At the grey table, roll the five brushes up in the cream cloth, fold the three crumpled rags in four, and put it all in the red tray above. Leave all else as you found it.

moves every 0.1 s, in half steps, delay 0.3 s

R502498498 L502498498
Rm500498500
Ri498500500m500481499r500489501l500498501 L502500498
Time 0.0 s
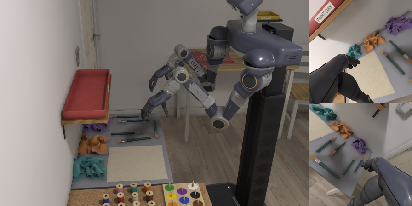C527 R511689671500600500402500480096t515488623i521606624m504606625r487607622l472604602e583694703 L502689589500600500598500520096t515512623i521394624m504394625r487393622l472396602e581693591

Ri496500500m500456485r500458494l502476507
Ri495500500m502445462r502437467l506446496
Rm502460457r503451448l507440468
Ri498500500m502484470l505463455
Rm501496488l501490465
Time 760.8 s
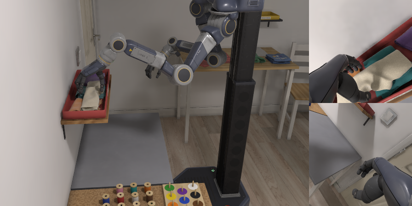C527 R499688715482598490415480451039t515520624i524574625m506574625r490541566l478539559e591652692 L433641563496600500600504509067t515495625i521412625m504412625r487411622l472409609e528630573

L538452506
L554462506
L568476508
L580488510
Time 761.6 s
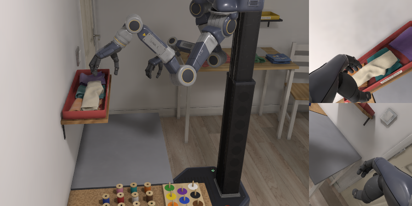C527 R500688715482598490415480451039t515520624i524574625m506574625r490541566l478539559e591652692 L454624566496600500600504509068t515495625i521412625m504412625r487411622l472409609e533632569

L588524514e554540512
L580528512
L576532512
L572534512
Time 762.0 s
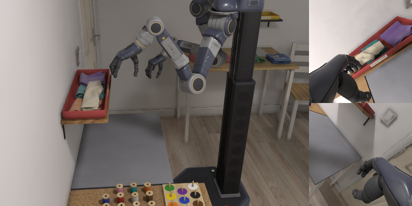C527 R500688715482598490415480451039t515520624i524574625m506574625r490541566l478539559e591652692 L474628569496600499599504509068t515495625i521412625m504412625r487411622l472409609e545641572

L570532512
L564530510
L540518506
hold
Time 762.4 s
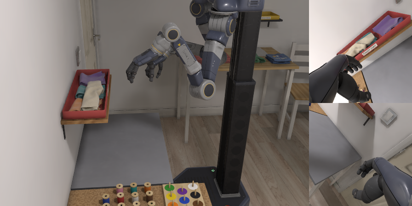C527 R499688715482598490415480451039t515520624i524574625m506574625r490541566l478539559e591652693 L488634571496600500600504509068t515495625i521412625m504412625r487411622l472409609e554648577

hold
L500500502
hold
hold
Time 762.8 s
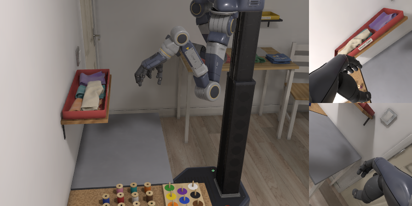C527 R499688715482598490415480451039t515520624i524574625m506574625r490541566l478539559e591652693 L495638572496600500600504509068t515495625i521412625m504412625r487411622l472409609e561652582

hold
hold
hold
hold
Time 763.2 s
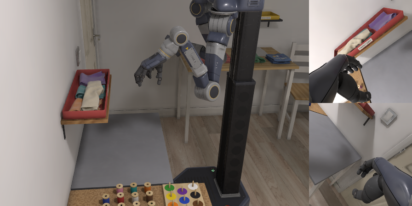C527 R499688715482598490415480451039t515520624i524574625m506574625r490541566l478539559e591652693 L495638572497600500600503509068t515495625i521412625m504412625r487411622l472409609e561653582

hold
hold
hold
hold
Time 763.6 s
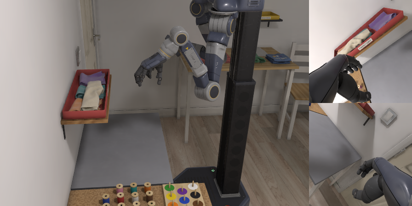C527 R499688715482598490415480451039t515520624i524574625m506574625r490541566l478539559e591652693 L495638572497600500600503509068t515495625i521412625m504412625r487411622l472409609e561652582

hold
hold
hold
hold
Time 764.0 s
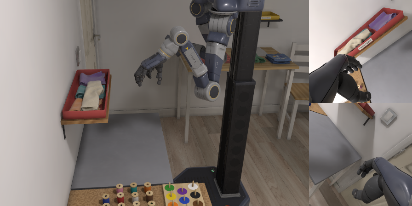C527 R499688715482598490415480451039t515520624i524574625m506574625r490541566l478539559e591652693 L495638572497600500600503509068t515495625i521412625m504412625r487411622l472409609e561652582

done
